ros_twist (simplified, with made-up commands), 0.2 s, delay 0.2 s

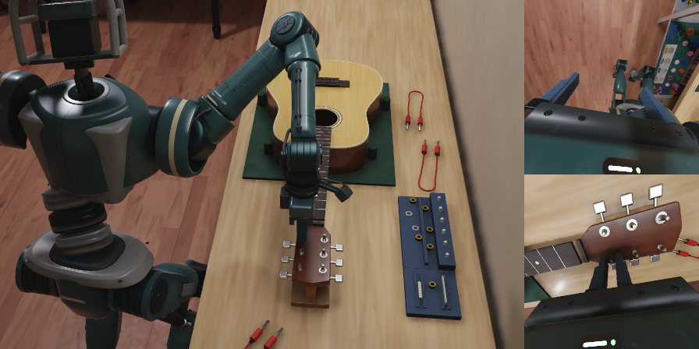R -54 -502 115, 0 0 -100, -99 -17 0, 15. L 308 281 344, 0 0 -100, 0 -100 0, 110. Base. Camera -1027 -720 1119, 73 23 -65, 28 -96 -2

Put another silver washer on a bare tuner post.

right_twist: {linear: {x: 0.001, y: 0.000, z: -0.016}, angular: {x: 0.00, y: 0.00, z: 0.00}}
right_gripper: {position: 0.013}
left_twist: {linear: {x: 0.000, y: 0.000, z: 0.000}, angular: {x: 0.00, y: 0.00, z: 0.00}}
left_gripper: {position: 0.110}
cmd_vel: {linear: {x: 0.000, y: 0.000}, angular: {z: 0.00}}
